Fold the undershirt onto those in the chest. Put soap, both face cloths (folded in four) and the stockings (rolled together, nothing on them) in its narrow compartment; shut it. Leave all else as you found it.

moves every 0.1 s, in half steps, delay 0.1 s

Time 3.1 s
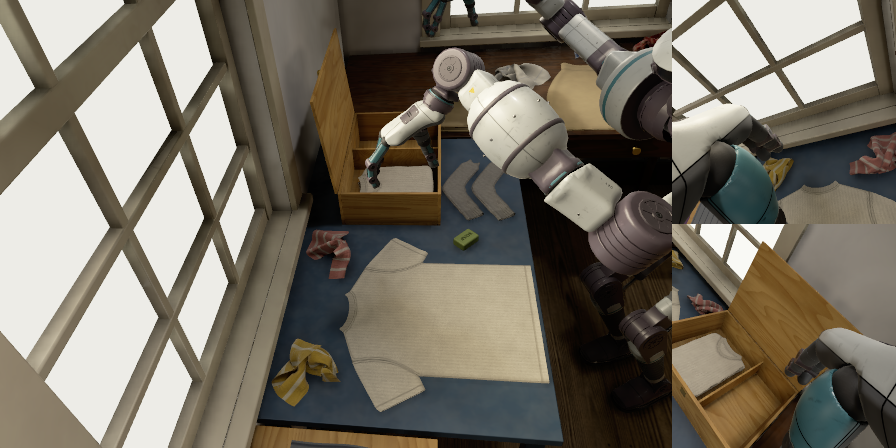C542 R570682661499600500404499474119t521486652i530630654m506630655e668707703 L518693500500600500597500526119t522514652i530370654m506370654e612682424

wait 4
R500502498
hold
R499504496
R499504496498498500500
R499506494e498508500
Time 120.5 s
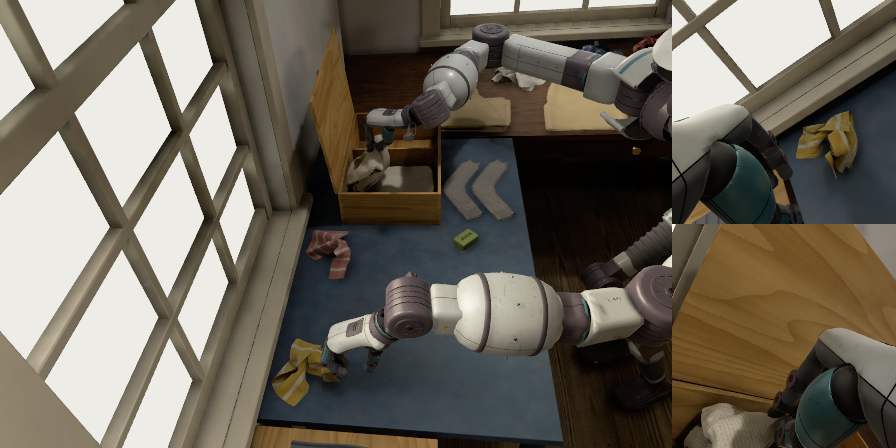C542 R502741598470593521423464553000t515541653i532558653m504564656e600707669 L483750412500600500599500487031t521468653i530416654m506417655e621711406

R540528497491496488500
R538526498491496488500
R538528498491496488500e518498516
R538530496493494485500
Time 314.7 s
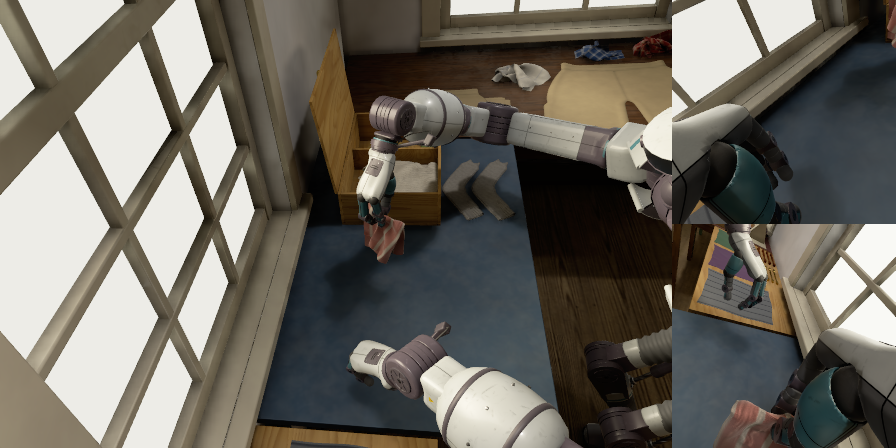C542 R503725504500600500437500423000t520543653i528562654m506558653e593725593 L497760409509598515584500446027t521465653i530418654m506418654e590691302

R514470599502528500500
R514478601500528500500
R514482601500526500500
R514484601502524500500
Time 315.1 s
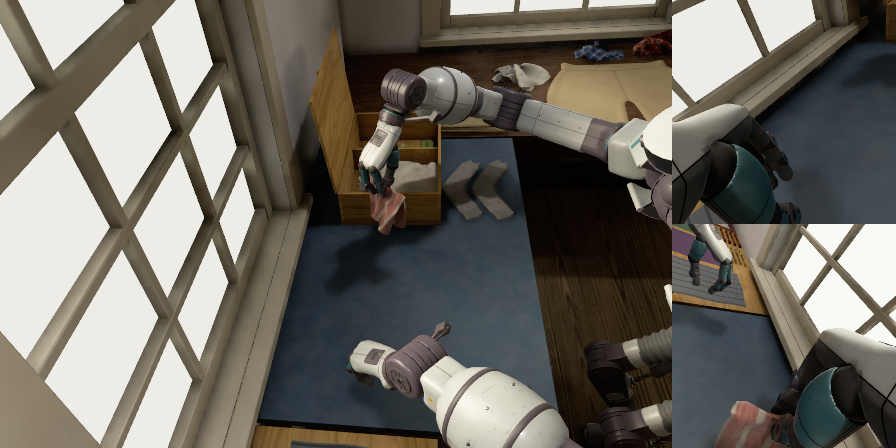C542 R506719524500600500423499437000t520543653i528562654m506558653e604722602 L497760409509598515584500446027t521465653i530418654m506418654e590691302

R514484601502524500500e558482540
R514486601502524500500
R517488603500522500500
R517490603500522500500
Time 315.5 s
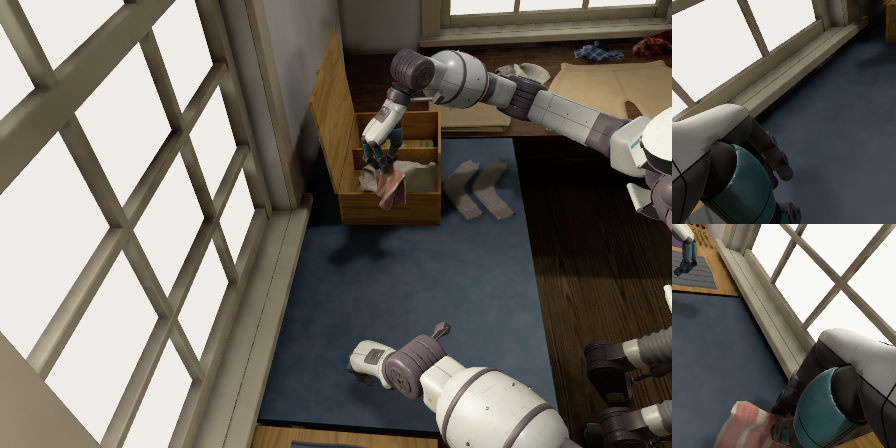C542 R508717542500600500414500449000t520543653i528562654m506558653e613720608 L497760409509598515584500446027t521465653i530418654m506418654e590691302

R517494603502522500500
R515494603502520500500e553486525
R515494603502520500500e552486523
R515496603500520500500e552490521
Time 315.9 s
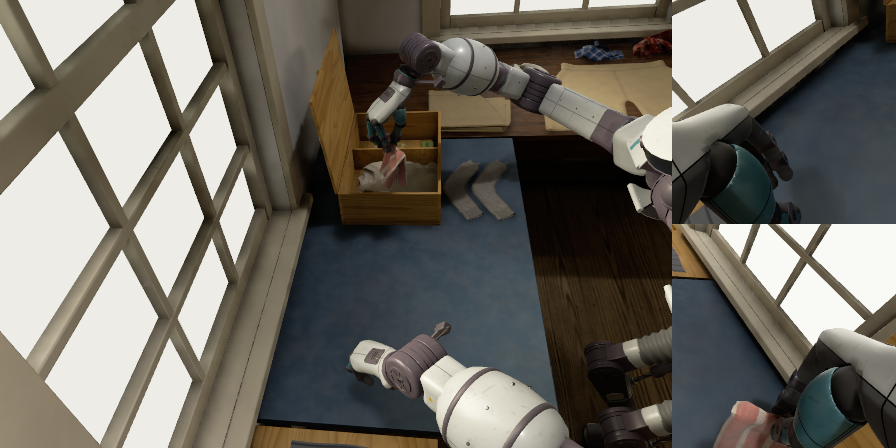C542 R512715565500600500407500463000t520543653i528562654m506558653e627717615 L497760409509598515584500446027t521465653i530418654m506418654e590690302

R516502601500520500500e549490520
R515504603502518500500
R515504603502518500500
R515504603502518500500
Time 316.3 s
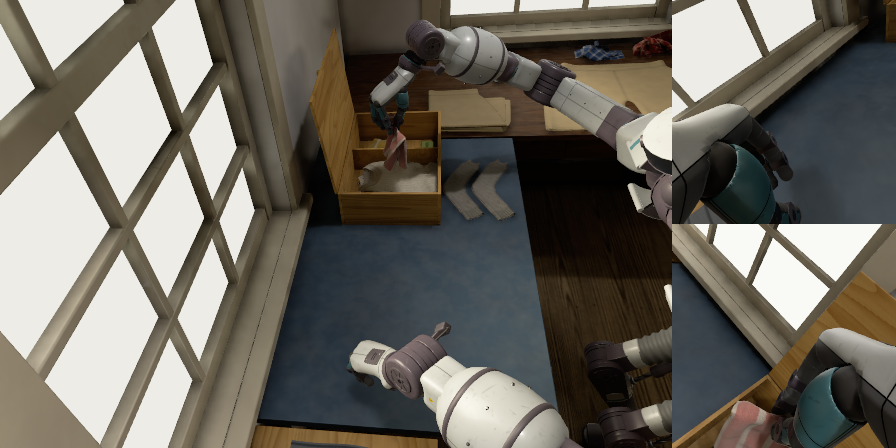C542 R515715583500600500403500475000t520543653i528562654m506558653e635716618 L497760409509598515584500446027t521465653i530418654m506418654e590691302

R517506603500516500500
R517506603500516500500
R516508601502516502500
R514512601502516500500e537492508
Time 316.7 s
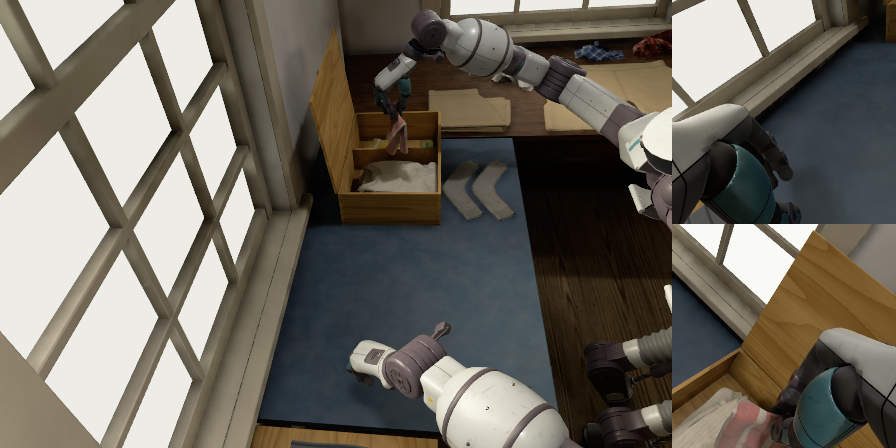C542 R519716604500600499401500486000t520543653i528562654m506558653e643716620 L497760409509598515584500446027t521465653i530418654m506418654e590691302

R514512601502514500500
R515514603502516500500
R516520601502514500500
R515530597502514500500
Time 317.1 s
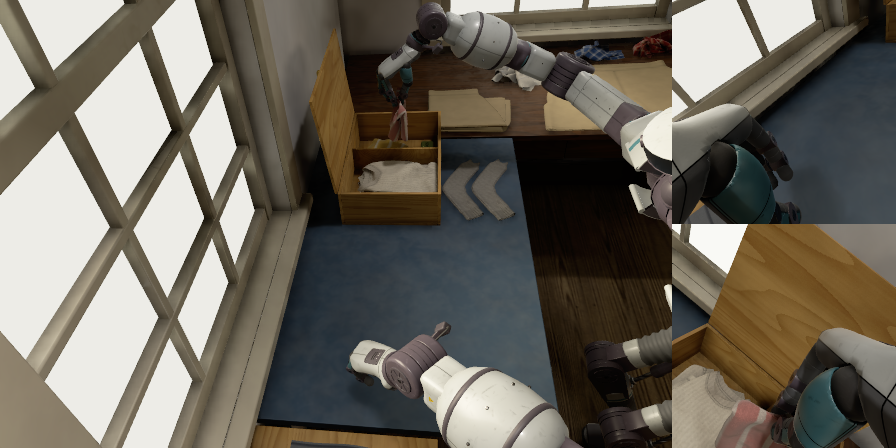C542 R522719627500600500400500498000t520543653i528562654m506558653e649714621 L497760409509598515584500446027t521465653i530418654m506418654e590691302

R514540593500514502500
R514556583500512502500
R512570571502508500500
R508576547502506500500e528502504
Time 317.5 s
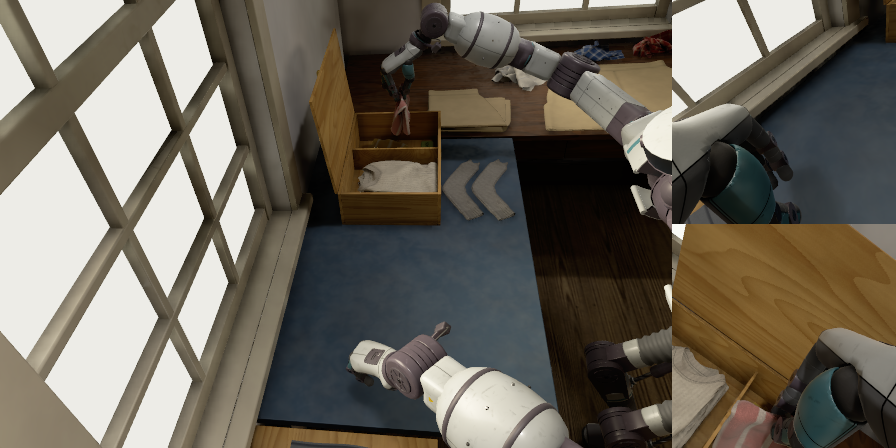C542 R525726643500600499400500506000t520543653i528562654m506558653e653715622 L497760409509598515584500446027t521465653i530418654m506418654e590691302

R503576524
R502566508
R498556502
R498542502
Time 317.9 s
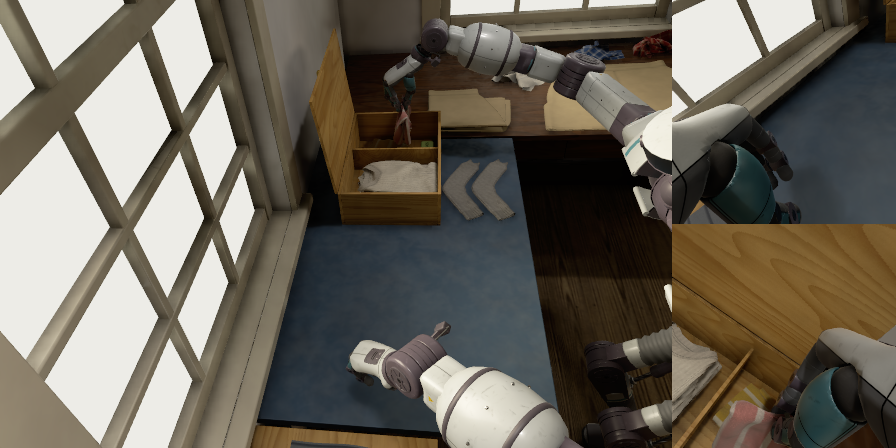C542 R526741650500600500400500508000t520543653i528562654m506558653e657716622 L497760409509598515584500446027t521465653i530418654m506418654e590691302

R498530500
R500516500
hold
hold
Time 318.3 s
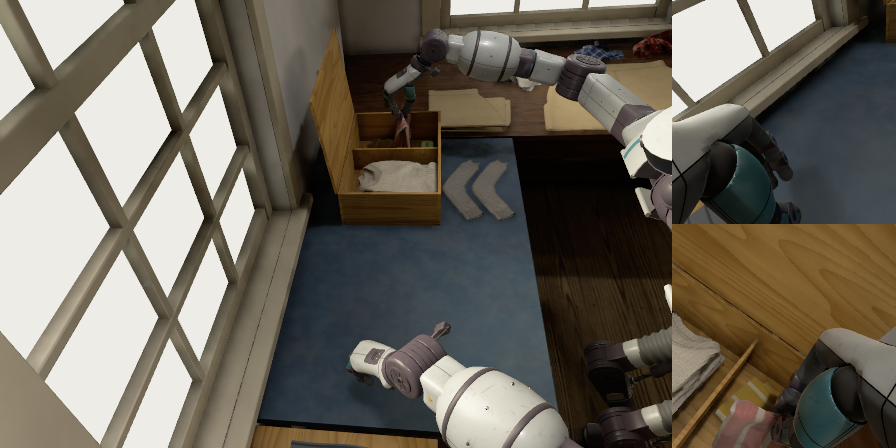C542 R526748650500600500400500508000t520543653i528562654m506558653e658717623 L497760409509598515584500446027t521465653i530418654m506418654e590691302

hold
hold
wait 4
R496508501500500502500
R492516502
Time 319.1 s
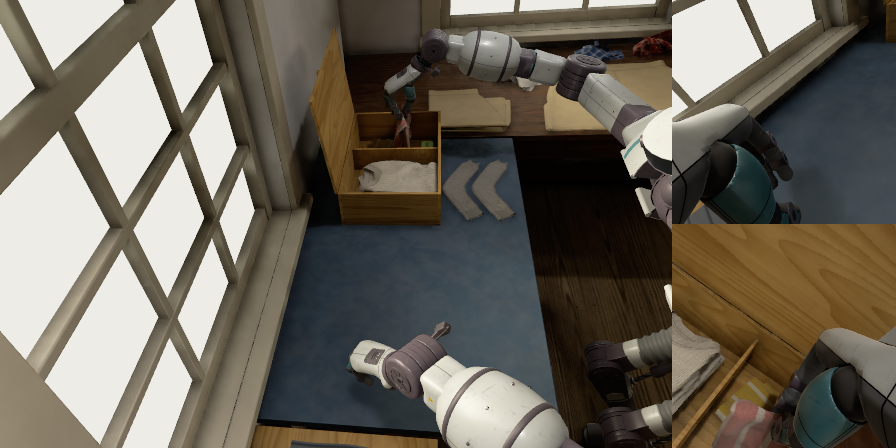C542 R526748650500600500400500508000t520543653i528562654m506558653e658717623 L497760409509598515584500446027t521465653i530418654m506418654e590691302

R486528503501502504500
R480534502500502508500
R476540503500504510500
R475542506500504510500
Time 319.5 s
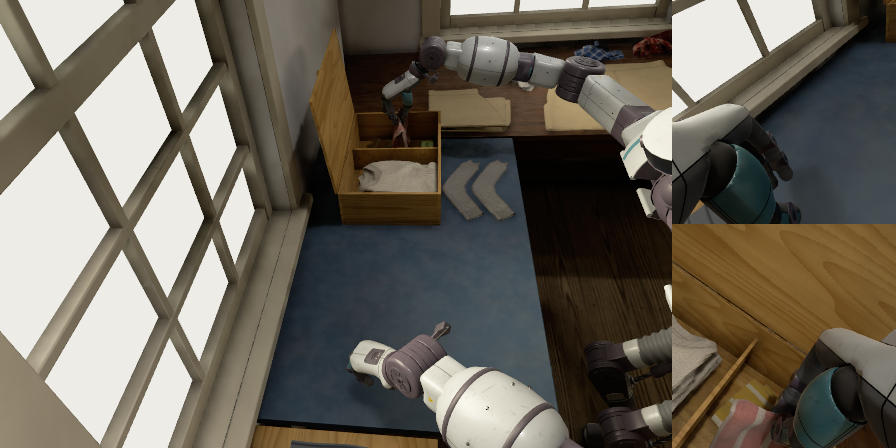C542 R521754651495600500401495510000t520543653i528562654m506558653e658719622 L497760409509598515584500446027t521465653i530418654m506418654e590691302

R473544506503502512500
R471546506503502512500
R468544505501502514500
R468544505501504514500
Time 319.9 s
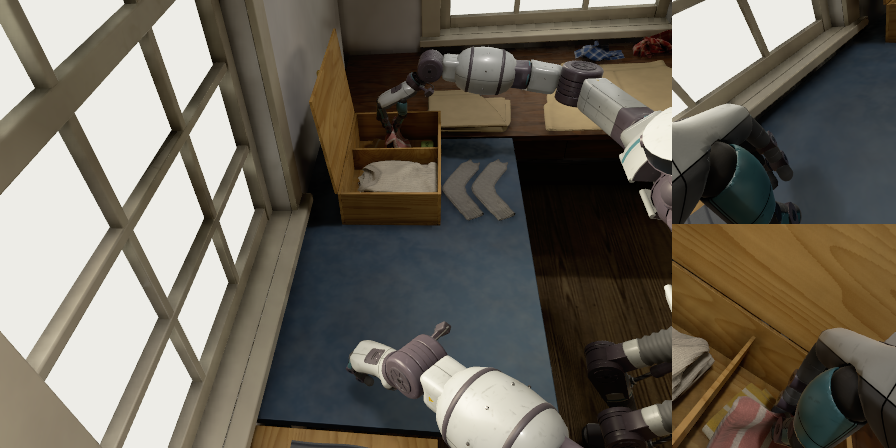C542 R516762652489599501401489511000t520543653i528562654m506558653e657722622 L497760409509598515584500446027t521465653i530418654m506418654e590691302

R468542505501504514500
R470544505503502514500
R470540505503502514500
R472538504503502512500e491512496
